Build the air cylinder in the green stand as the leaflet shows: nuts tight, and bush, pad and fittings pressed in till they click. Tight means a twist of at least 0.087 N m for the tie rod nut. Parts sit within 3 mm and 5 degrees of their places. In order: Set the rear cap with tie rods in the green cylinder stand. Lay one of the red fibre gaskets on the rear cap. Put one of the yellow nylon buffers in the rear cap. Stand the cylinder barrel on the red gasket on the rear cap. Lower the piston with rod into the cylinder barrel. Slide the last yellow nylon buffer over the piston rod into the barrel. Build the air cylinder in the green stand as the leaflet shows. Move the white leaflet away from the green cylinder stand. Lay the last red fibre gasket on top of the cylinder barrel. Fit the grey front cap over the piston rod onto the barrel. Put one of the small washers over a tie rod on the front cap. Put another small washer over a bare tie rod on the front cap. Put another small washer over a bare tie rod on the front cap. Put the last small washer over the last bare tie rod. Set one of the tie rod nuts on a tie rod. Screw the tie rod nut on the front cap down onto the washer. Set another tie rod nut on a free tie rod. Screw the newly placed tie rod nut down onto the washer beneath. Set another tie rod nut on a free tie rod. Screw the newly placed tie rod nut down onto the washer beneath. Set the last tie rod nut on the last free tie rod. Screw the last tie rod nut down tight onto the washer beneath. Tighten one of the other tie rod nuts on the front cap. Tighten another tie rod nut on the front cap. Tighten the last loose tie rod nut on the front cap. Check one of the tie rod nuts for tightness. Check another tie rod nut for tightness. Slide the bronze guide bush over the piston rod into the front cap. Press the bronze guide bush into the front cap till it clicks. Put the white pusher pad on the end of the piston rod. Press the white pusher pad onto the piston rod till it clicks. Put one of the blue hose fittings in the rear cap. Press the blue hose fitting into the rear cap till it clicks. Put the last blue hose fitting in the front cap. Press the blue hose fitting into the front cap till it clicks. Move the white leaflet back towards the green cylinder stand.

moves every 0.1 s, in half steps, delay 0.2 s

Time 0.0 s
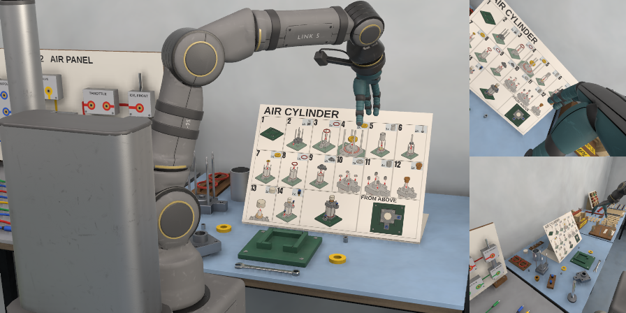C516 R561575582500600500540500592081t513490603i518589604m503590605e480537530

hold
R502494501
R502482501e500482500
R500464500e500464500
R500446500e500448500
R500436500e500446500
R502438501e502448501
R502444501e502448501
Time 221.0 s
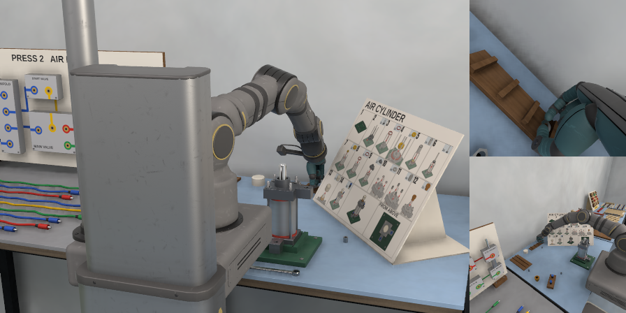C516 R549650697500600500541500591003t515528591i515550592m505537554e517565608

R501404498
R500380500
R501362498
R500358500
R501356498
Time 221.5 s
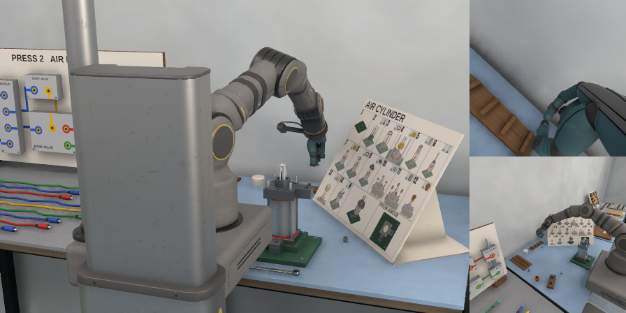C516 R549632697500600500541500591003t515528591i516550592m505538553e517556605

R501356498
R500358496500498500500
R497362486500492500500
R490386452499474502500e513444440
R480412415499456502500e525432406
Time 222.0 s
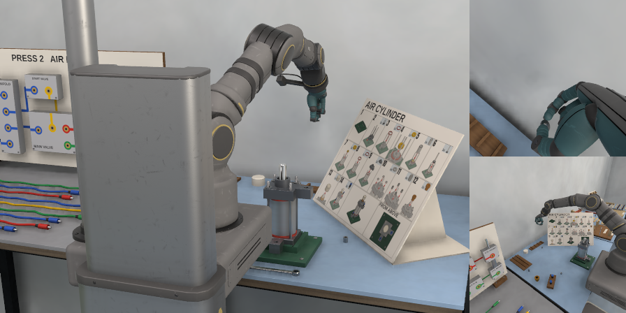C516 R549604697500600500540500592003t515528591i516549592m505538553e514543600

R473442390500442500500
R470462383500438500500
R470476383500436500500
R469484380499436502500
R468488373499432502500
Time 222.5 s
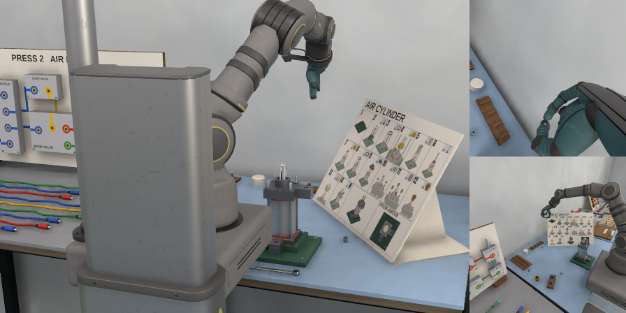C516 R545585678500600500507500600003t515528591i516549592m505538553e518530582

R467490368499430502500
R466494361499426502500e513496399
R465498359499424502500e511504404
R464502356499424502500e507508407
R466504357499424502500e502512414
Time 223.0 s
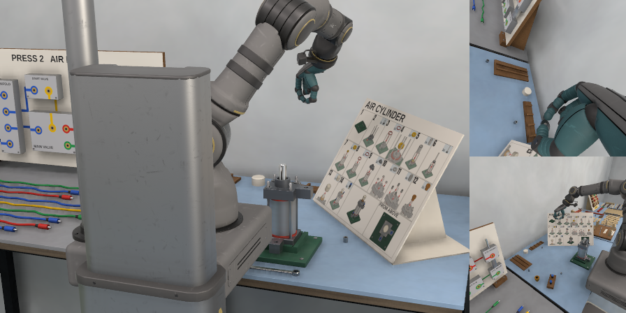C516 R539583654501600500462500593003t515528591i516549592m505538553e520525559

R463510358497424501500
R465514359497424501500
R463522358497424503500
R465530359498424504500
R466550366499428502500
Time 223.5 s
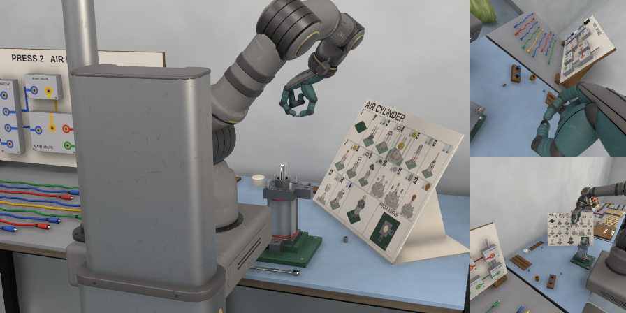C516 R531584623501600501419501558003t515528591i516549592m505538553e520527540

R471570381499436502500
R479594421497456501500
R491608461
R498602490
R500580500
